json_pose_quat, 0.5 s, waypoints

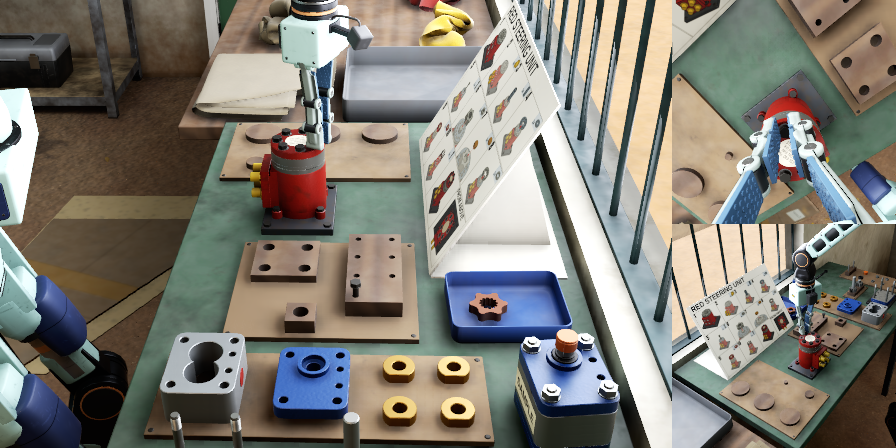R 514 27 969, 0 1 -100, -61 -79 -1, 12. Base. Camera 314 -1095 1527, 16 83 -53, 98 -21 -2
{"arm": {"position": [0.514, 0.027, 0.969], "rotation": [0.005, -0.946, 0.324, 0.003], "gripper": 0.012}, "base": [0.000, 0.000, 0.000]}

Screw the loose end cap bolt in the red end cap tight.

{"arm": {"position": [0.516, 0.031, 0.969], "rotation": [0.002, -1.000, -0.028, 0.002], "gripper": 0.027}}
